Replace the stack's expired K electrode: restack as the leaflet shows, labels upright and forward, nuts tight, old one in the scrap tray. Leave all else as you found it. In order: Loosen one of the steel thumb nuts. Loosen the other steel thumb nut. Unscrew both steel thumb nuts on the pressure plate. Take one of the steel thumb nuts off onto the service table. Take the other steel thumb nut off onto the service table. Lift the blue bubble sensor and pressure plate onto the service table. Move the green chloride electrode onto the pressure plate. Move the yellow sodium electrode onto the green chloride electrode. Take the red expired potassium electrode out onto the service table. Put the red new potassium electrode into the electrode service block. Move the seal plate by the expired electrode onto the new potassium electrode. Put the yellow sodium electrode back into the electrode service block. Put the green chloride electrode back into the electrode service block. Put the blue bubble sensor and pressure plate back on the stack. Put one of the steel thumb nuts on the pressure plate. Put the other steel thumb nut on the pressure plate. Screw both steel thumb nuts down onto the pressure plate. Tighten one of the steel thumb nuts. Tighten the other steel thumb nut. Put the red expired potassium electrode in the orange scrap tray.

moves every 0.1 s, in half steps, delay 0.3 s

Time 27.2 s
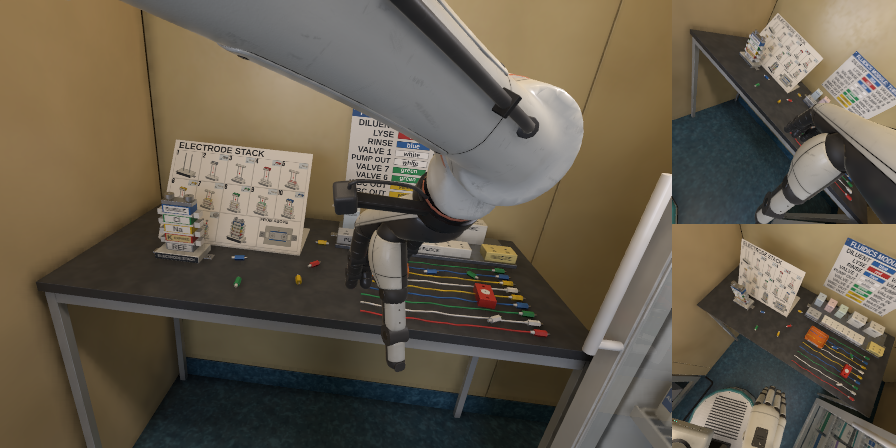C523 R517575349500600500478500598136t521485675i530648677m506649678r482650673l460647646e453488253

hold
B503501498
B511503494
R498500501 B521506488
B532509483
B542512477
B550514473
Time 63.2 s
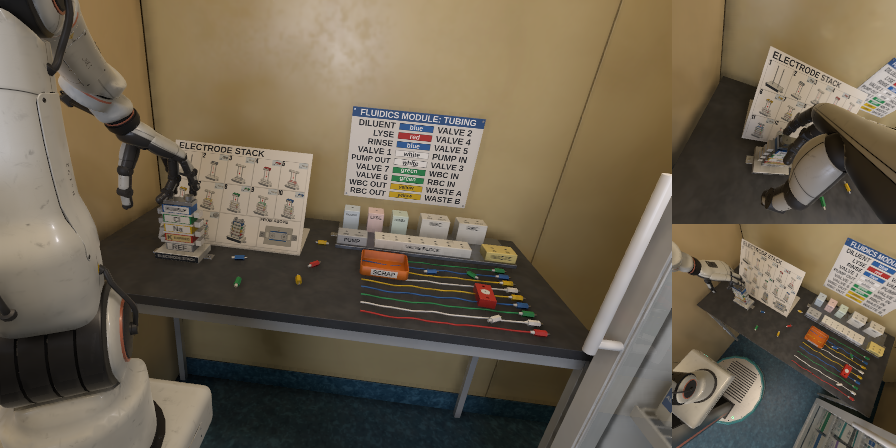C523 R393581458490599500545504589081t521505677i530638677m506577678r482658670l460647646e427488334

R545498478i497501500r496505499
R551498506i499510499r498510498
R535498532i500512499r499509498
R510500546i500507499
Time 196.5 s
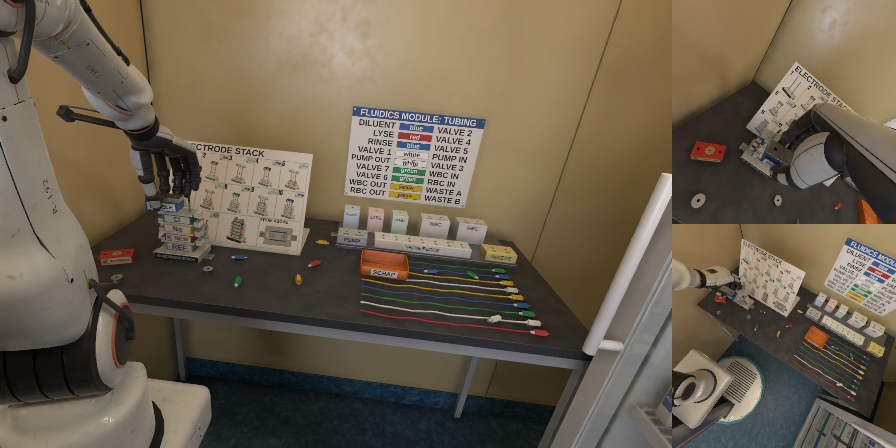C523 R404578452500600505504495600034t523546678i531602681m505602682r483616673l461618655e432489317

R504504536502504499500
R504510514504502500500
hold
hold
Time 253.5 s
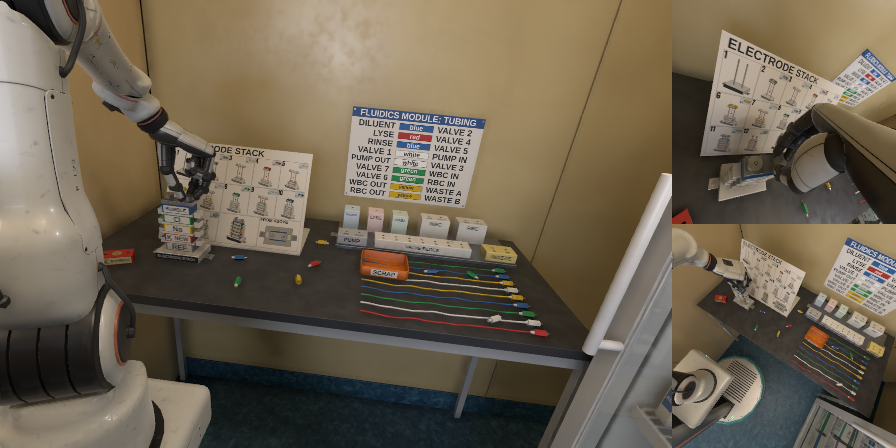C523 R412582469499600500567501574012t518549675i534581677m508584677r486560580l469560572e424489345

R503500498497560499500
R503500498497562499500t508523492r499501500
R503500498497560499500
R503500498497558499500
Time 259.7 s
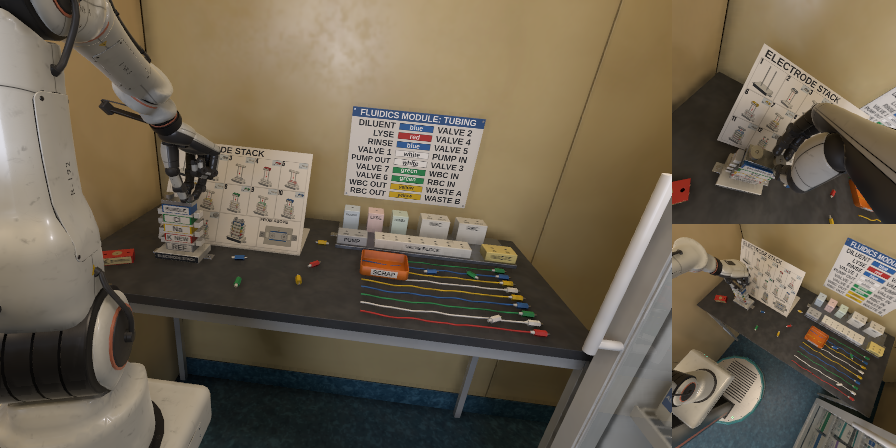C523 R412582468499600499534501594012t518549676i534581678m510585678r486558584l470558576e427488338

R506500498499560498500t514526492m499483493r499502498
R505500497497558499500t516526491
R505500497497544499500
R502502499497528499500t517526491m499486493r500501499
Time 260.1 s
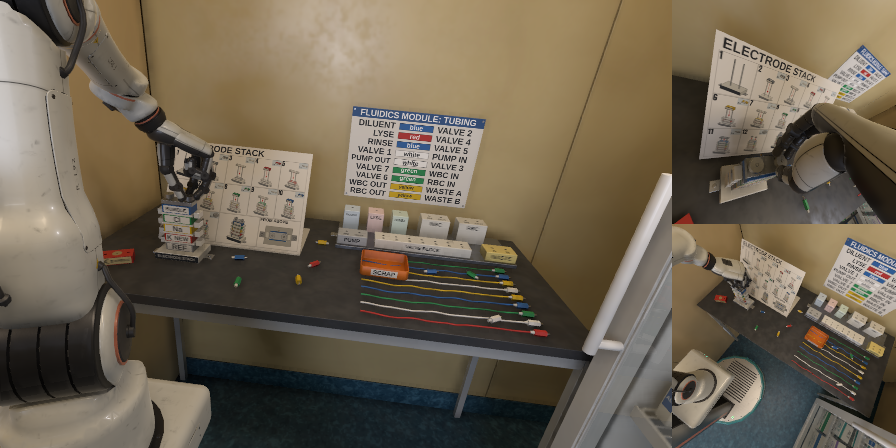C523 R411581469499600500570500571012t513550675i534579678m508587678r486560580l469559572e424489345

R503502498497522499500
R503502498497522499500
R504502495499520498500
R503500498500492500500
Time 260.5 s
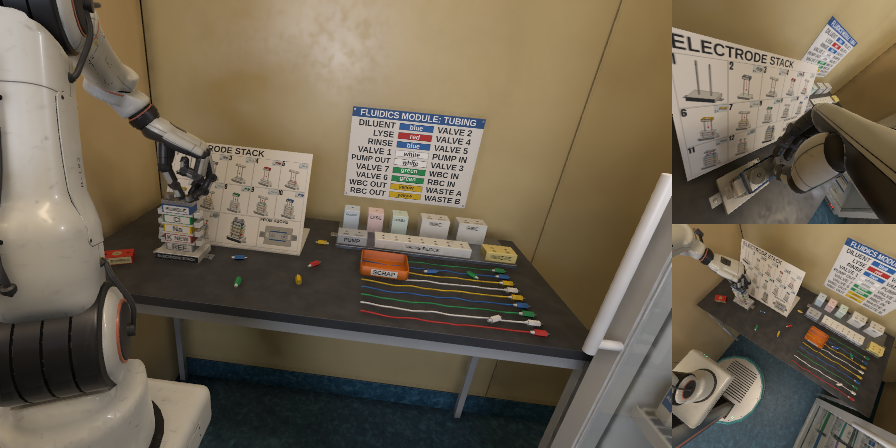C523 R412581469499600500588501547011t517550676i534579678m509585678r486561580l469559572e420491353

R503500498
Rt514525491m499484492
Rt510519493i497491496m499488494
Rt501515495m499491496
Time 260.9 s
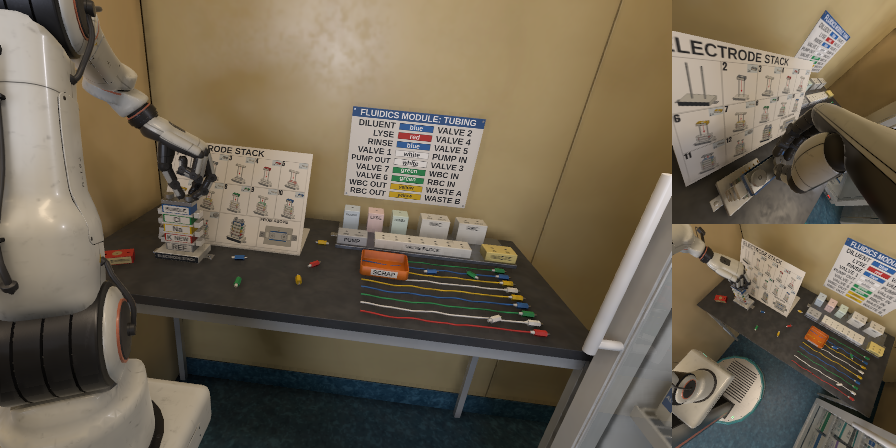C523 R412581469499600500589501545010t518550676i534579678m509584678r486561579l469559572e419492355

R502500499500500500500t501516494m499490495
Rt501517494i499493497
Ri499492497
hold
R502498499
hold
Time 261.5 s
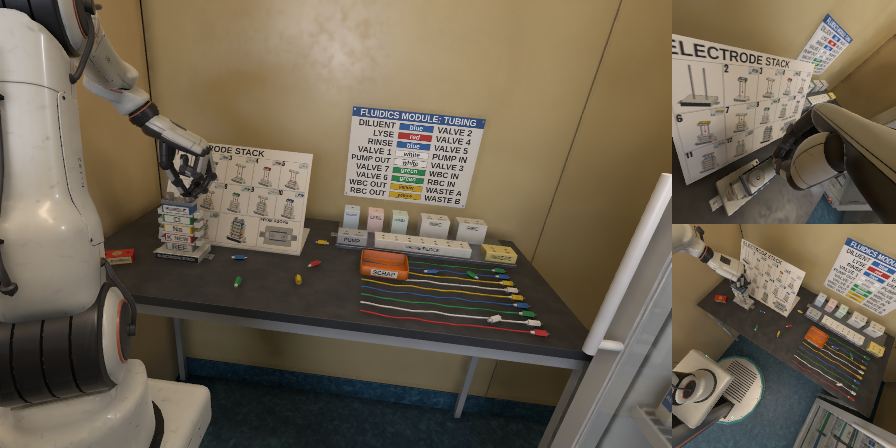C523 R412580469499600500589501545000t522558674i533575676m508582677r486561579l469559572e420492354

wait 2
R501504497t502516493i498494497
R501508497t501506497i499501499m500496497r500499502l501499502
Rt500490501i501513502m501506500r500497509l501498504
Rt499480503i502520502m501512501r500499509l501497510
Rt499477504i501520503m501513502r501499506l500498506
R500498496t499475504i500510501r500500503
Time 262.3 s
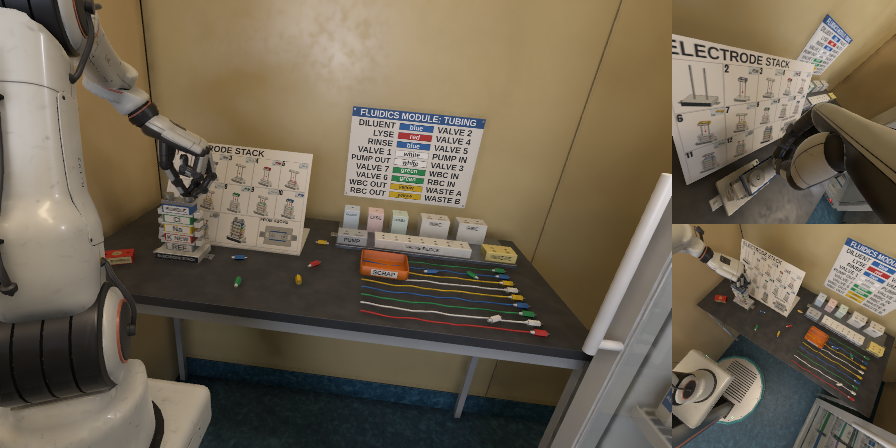C523 R412580469499600501589501546000t522558674i533575676m508583677r486561580l469559572e420492354

R500472496500498500500i500502500m500502500r499500503l500500502
R501442497500492500500t500499500i500499500r499500503
R498446497500474500500t500504500r500500503l501500502
R494470499500454500500r500499502l501500502
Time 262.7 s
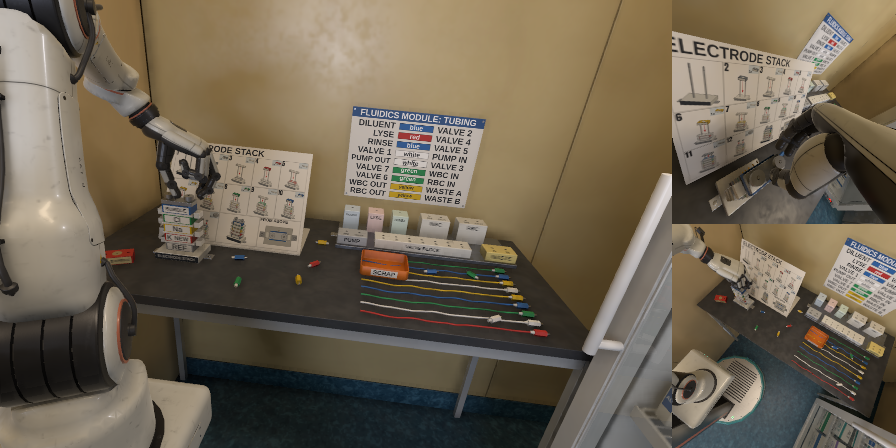C523 R412581469499600500589501546038t521537677i534597678m509596678r486558589l469556580e420492354

R493486500500442500500t500502500
R492496498503436501500t500501500r500499501l500499501
R492500498503434501500
R492498498503436501500
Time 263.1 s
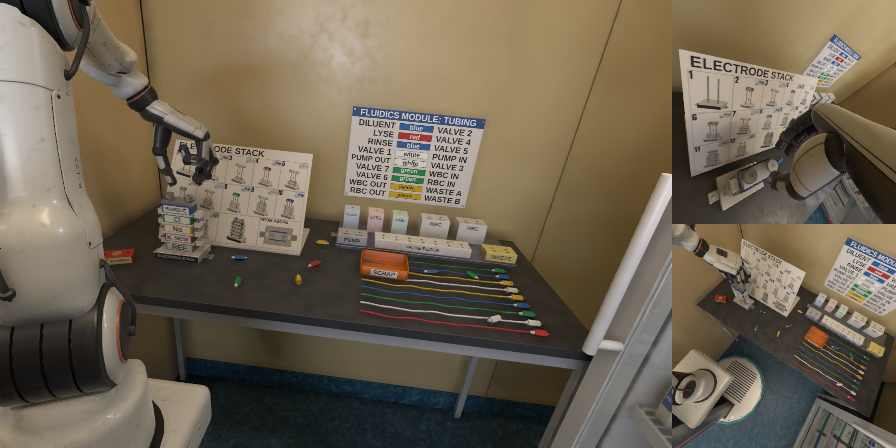C523 R411571469499600500579501562039t521536677i534596678m509596678r486558593l470556583e422490348

R492498498503438501500
R493500497502440503500
R494500499502444503500
R496500500504448502500
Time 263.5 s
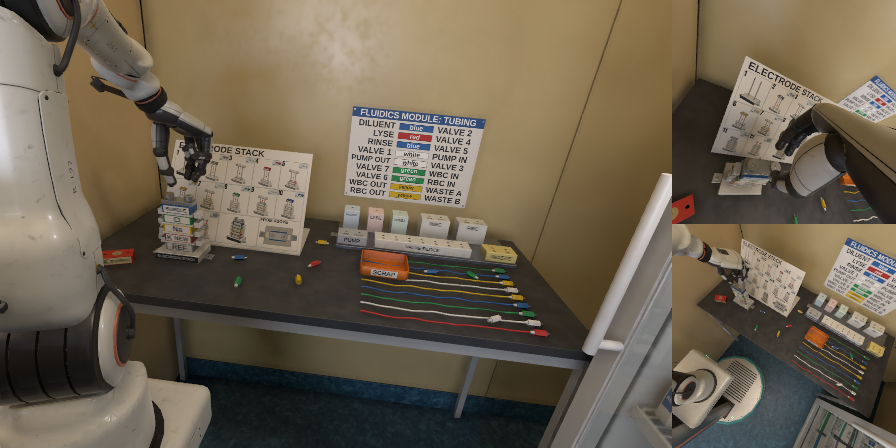C523 R409571469500600499541501591038t521537677i534596678m509596678r486557594l469555584e426488339

R496500500504450502500
R496500500501452502500
R496500500501452502500
R494500499501450502500
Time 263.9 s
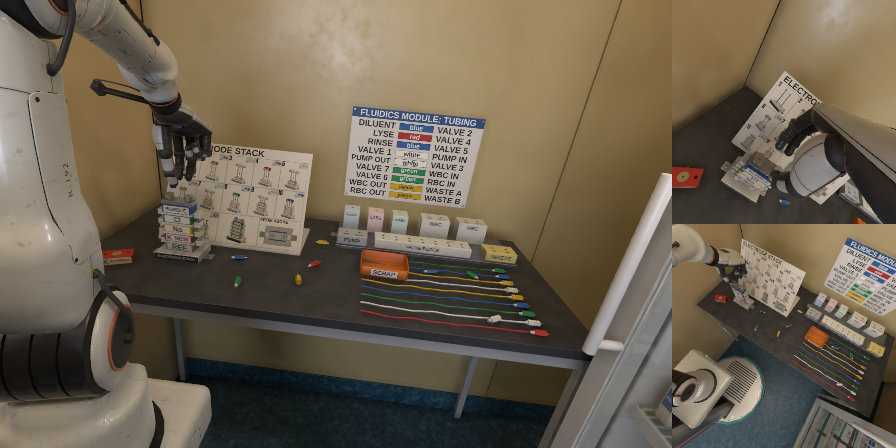C523 R407571469500600499499501600038t521537677i534596678m509596678r486557594l469555584e428488336

R494500499501448502500
R493502500499446503500
R493502500499442503500
R493502500499438503500
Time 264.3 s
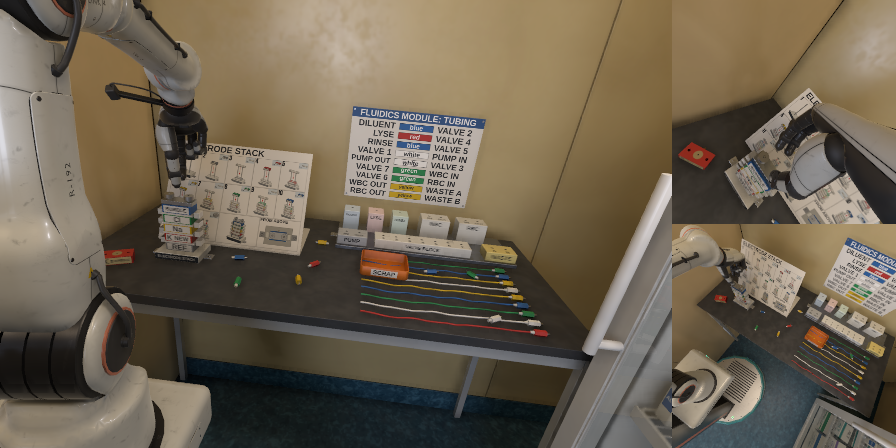C523 R405571469501600500462500593038t521537677i534596678m509596678r486557594l469555584e428488339

R491502501499434503500
R491502501498434501500
R491502501498434501500
R490502499498434501500
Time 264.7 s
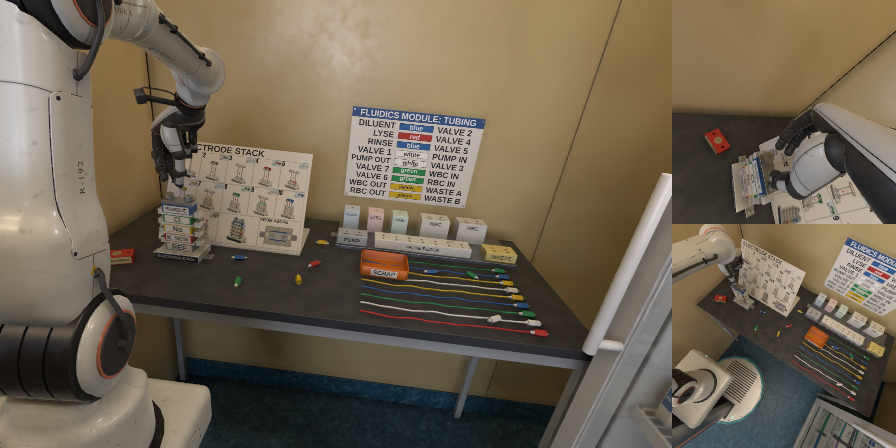C523 R403572469500600501426500568038t521537677i534596678m509596678r486557594l469555584e429490349

R492504498497438502500
R492506498497444502500
R494516499496460500500
R497524499497476499500
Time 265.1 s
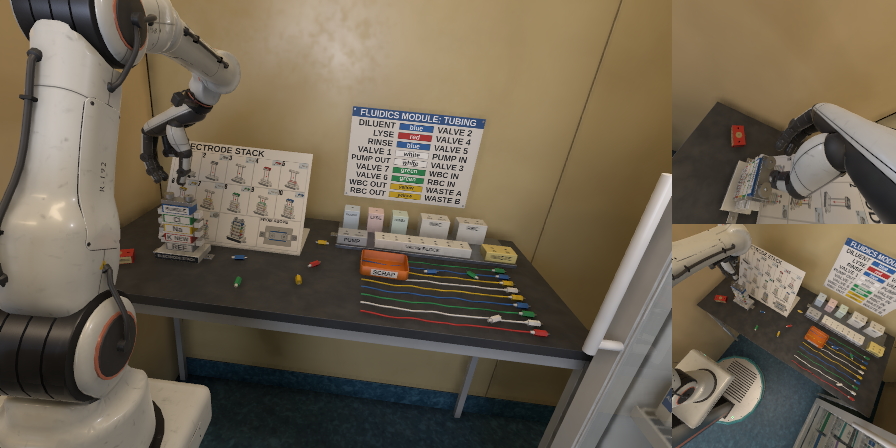C523 R401572470500600502403500524038t521537677i534596678m509596678r486557594l469555584e430494363

R499518498497488499500
hold
hold
hold
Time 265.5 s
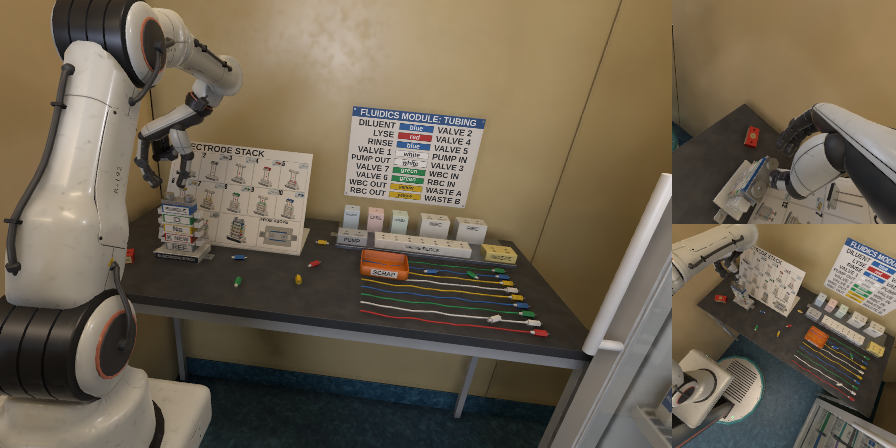C523 R399575470499600501400499493038t521537677i534596678m509596678r486557594l469555584e430500374

R502510496t500504500i500495500m500497500
R502520496499502498500t500506500i500494500m500495500
R502524496t500506500i500494500m500495500
R502518496t500505500i500494500m500495500
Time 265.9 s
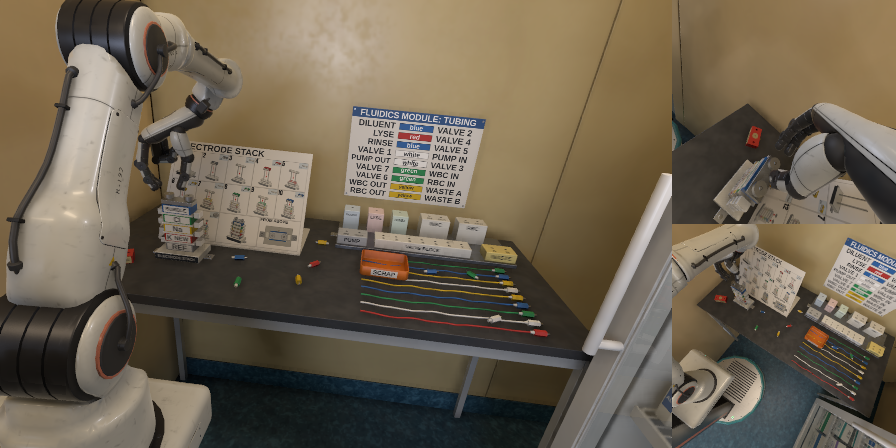C523 R399576470499600500400499491038t521537677i534596678m509596678r486557594l469555584e430500376

R502510496t500505500i500494500m500495500
R501504497t500505500i500493500m500495500
Rt500505500i500493500m500495500
Rt500504499i499497499m500498499
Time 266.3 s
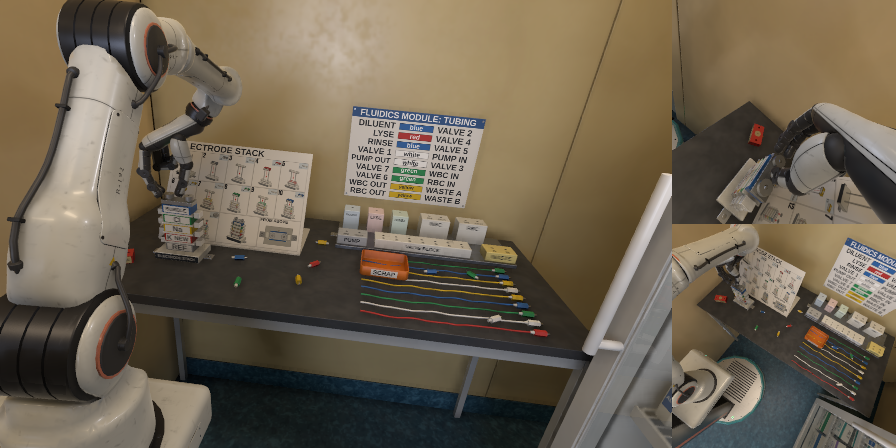C523 R399581470500600499400500492024t522543677i534588679m509590678r486557594l469555584e430501376

Rt501515495i498493497m500495497r500500497l501501498
Rt502525491i497489495m499490495r500500496l501501496
Rt502527490i497486495m499489495r500500496
R502498499500502500500t502527490i497485494m499488495r500500496l501501496
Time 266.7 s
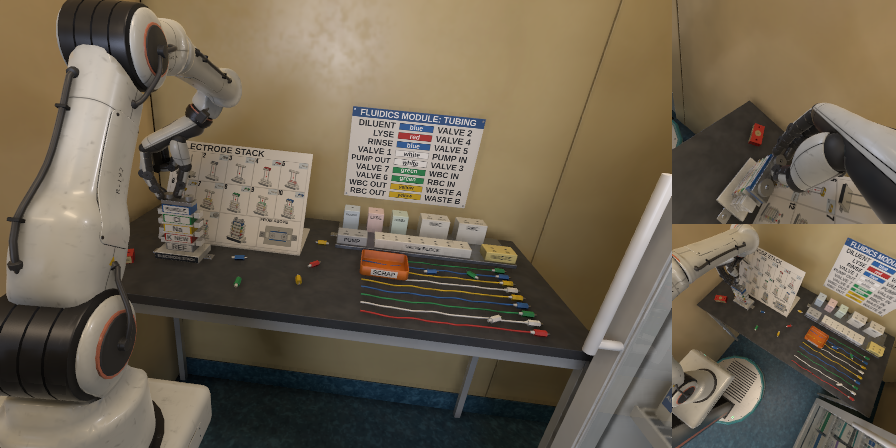C523 R399581470500600499400500492017t522546677i534583679m509586678r486557594l469555584e430501376

R502498499500514500500t502526491r500500496l501501497
R499498498500530500500r500501496l501501497
R500496500502544499500i498486495r500501496l500501497
R502496499503552501500
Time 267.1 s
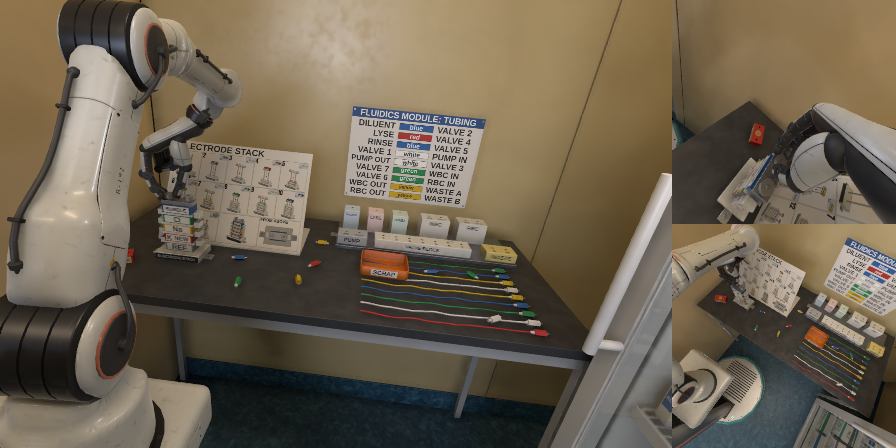C523 R400582470500600499400500493014t522549676i533583678m508585677r486557589l470556580e430501376

R502496499503556501500i497487496r500501496l500501497
R502496499502560499500
R502496499503560498500m500487495r500501497l500501497
R502496499504558500500
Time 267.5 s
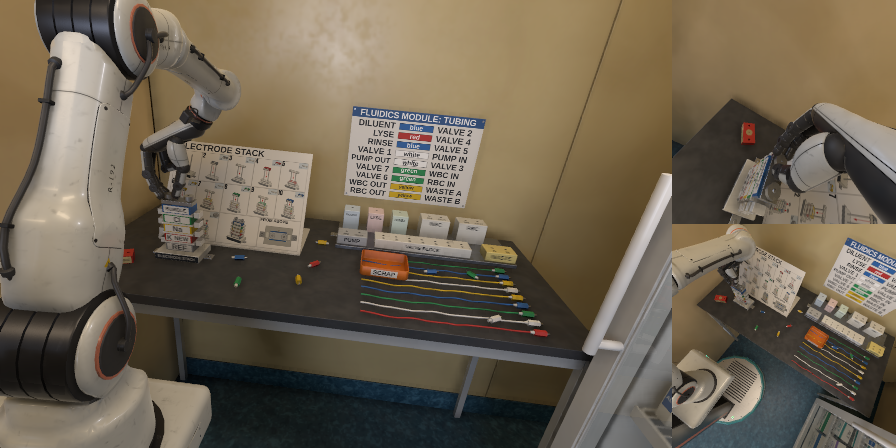C523 R399582469500600498403500522013t521549676i534581678m508585677r486558584l470558576e430496367

R503496501504554500500r499502498
R503496501503550498500
R503496501502548499500
R503496501502544499500
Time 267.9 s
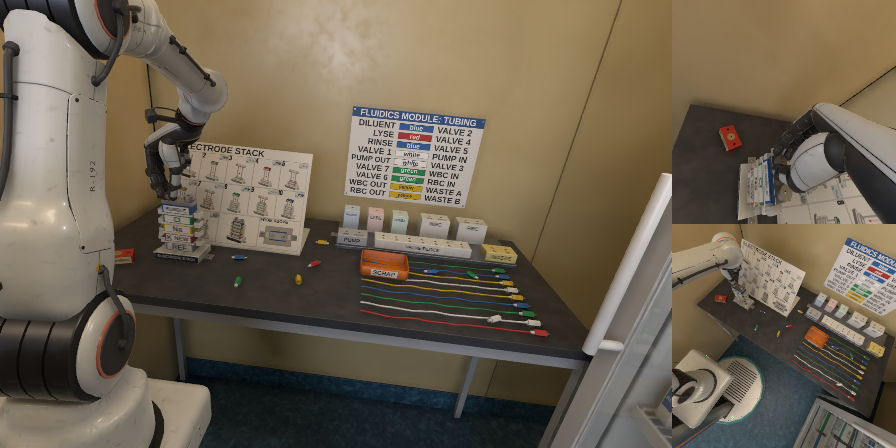C523 R399582469499600498422501563013t521549676i534582678m509586678r486559580l469559572e429491354

R504496500502540499500
R504496500502536499500
R504496500501526497500
R502498499500486500500
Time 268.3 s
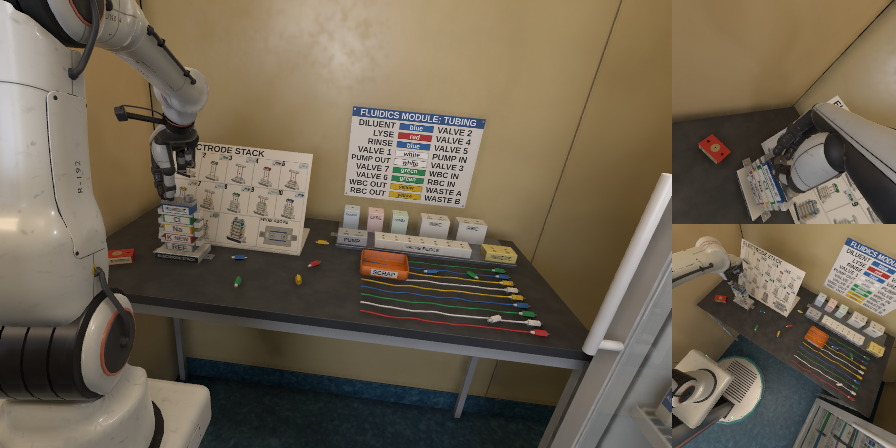C523 R399582469499600498449501586013t520549676i534581678m509586678r486560580l469559572e428489345

hold
hold
hold
hold
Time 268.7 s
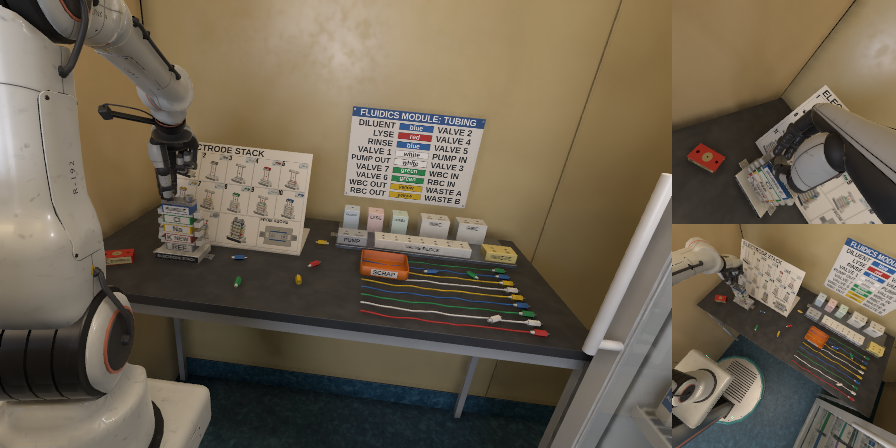C523 R399582469499600499461501592013t520549676i533581678m509586678r486560580l469559572e428489343

R504498500501512497500
R507496500500522496500
R506496501501526497500
R504496500501528497500t505526491
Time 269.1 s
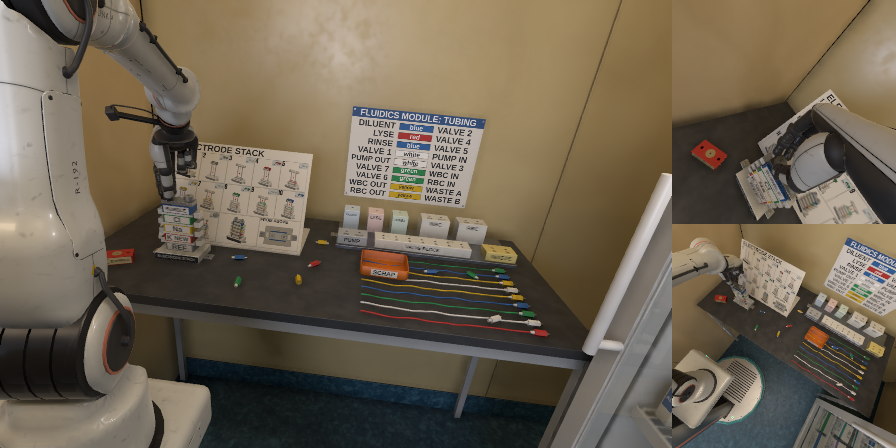C523 R399582469499600499458500591013t521549676i534581678m509585678r486560580l469559572e428489343

R506496498501528497500
R506496498499528498500
R504496500499528498500
R506496498499528498500
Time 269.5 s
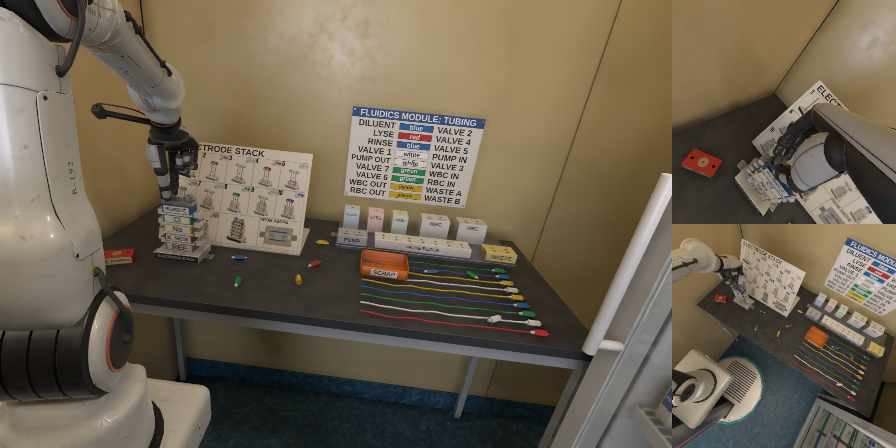C523 R399582469500600499477501597013t520549676i534581678m509586678r486560580l469559572e427488341

R506496498501526497500
R506496498501528497500
R506496498499528498500
R506496498499528498500
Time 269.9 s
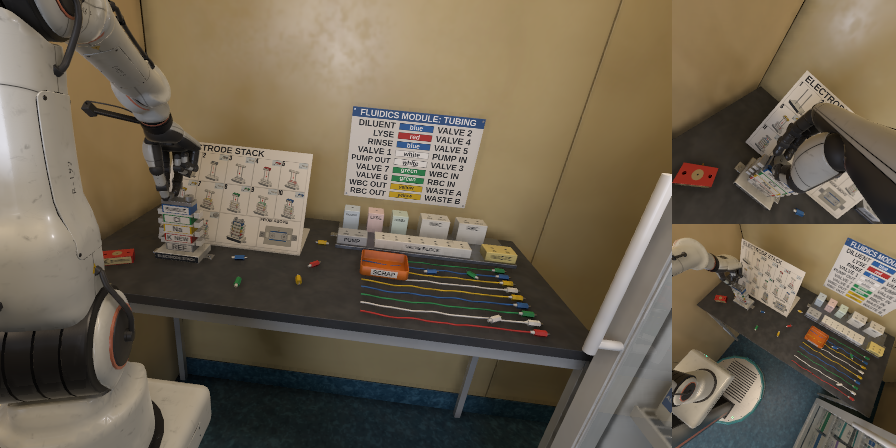C523 R399582469500600499497501600013t520549676i534581678m509586678r486560580l469559572e427488340

R506496498499528498500
R506496498499528498500
R506496498499528498500
R506496498499528498500t506526491m499486494
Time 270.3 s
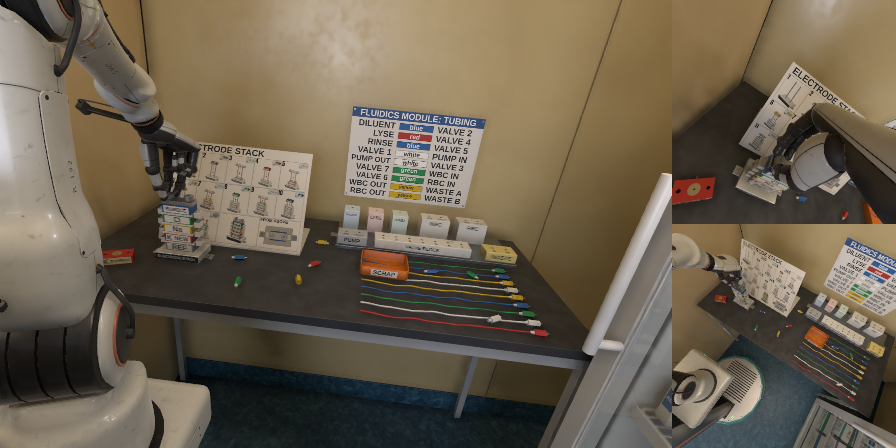C523 R399582470500600500518500598013t520549676i534581678m509586678r486560580l469559572e426488340

R506496498499528498500
R506496498499530498500
R505496497499530498500
R505496497499528498500
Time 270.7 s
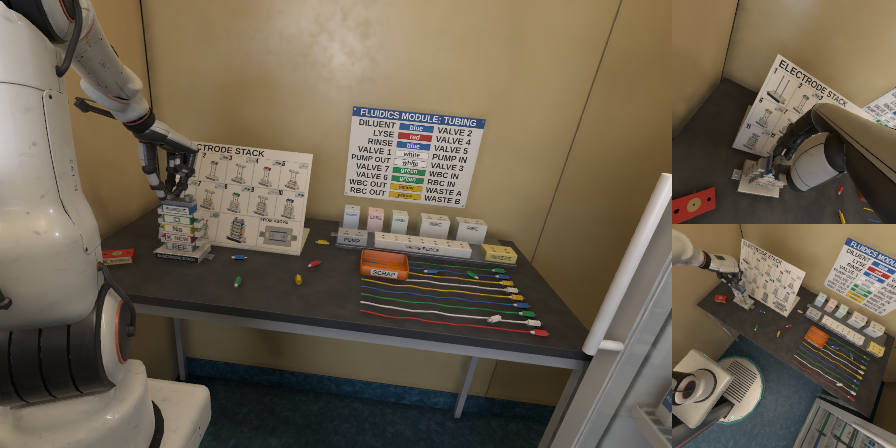C523 R399582470500600500538500593013t520549676i534581678m509586678r486560580l469559572e424489343

R505498497498528497500
R505498497498528497500
R507498496497530499500
R507496496498530501500
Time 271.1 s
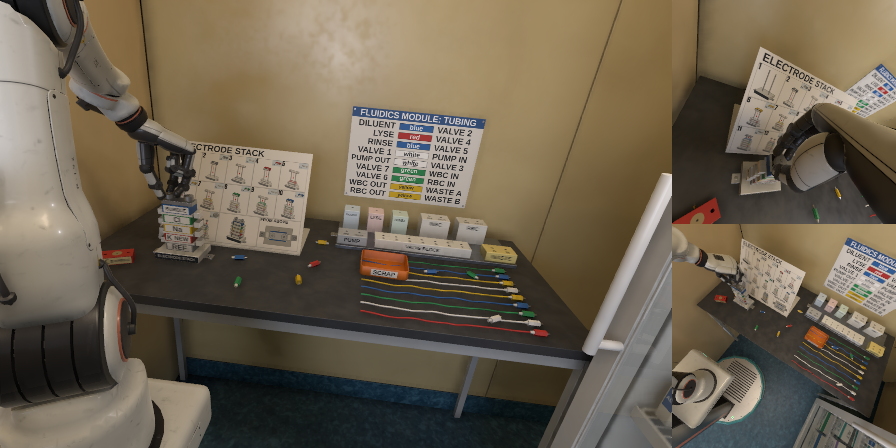C523 R399582470500600500556500583013t521549676i534581678m509585678r486560580l469559572e422489346

R507498496497530499500
R505498497499528498500
R505498497499528498500
R507498496497530499500
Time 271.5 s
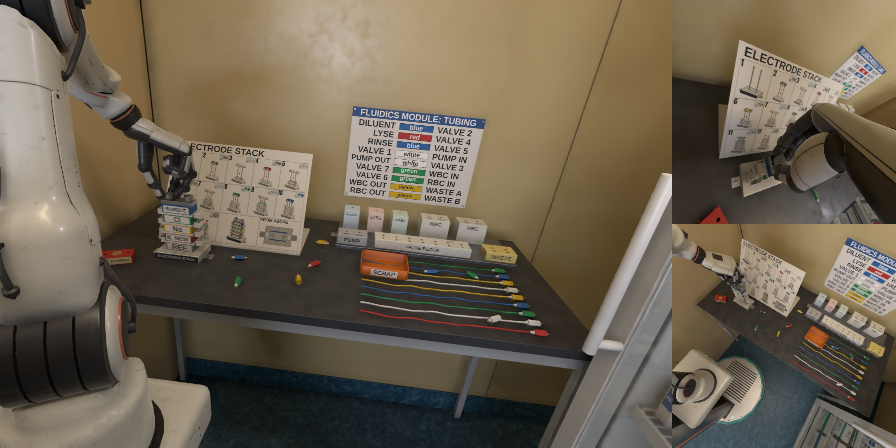C523 R399582470500600500572500569013t521549676i534581678m508585678r486560580l469559572e420491351

R507498496497530499500
R507498496497528499500t507526491
R504498495499518498500
hold
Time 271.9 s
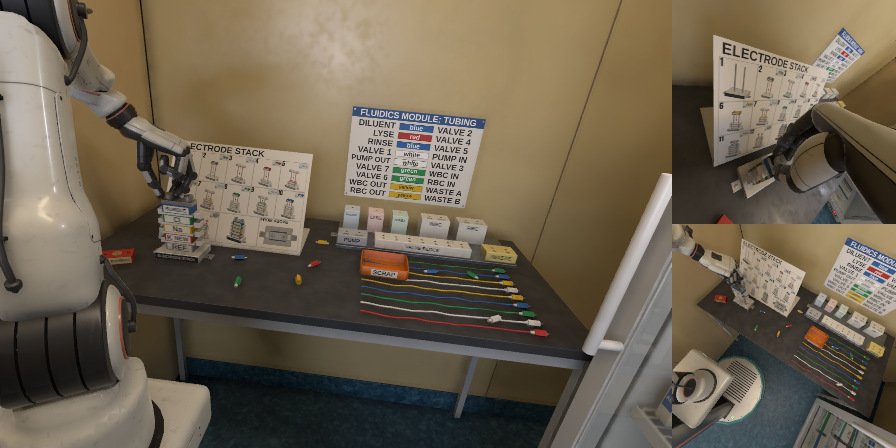C523 R399582470500600500585500552013t520549676i534581678m508585678r486560580l469559572e417493356

hold
R502498496500500500500
hold
hold
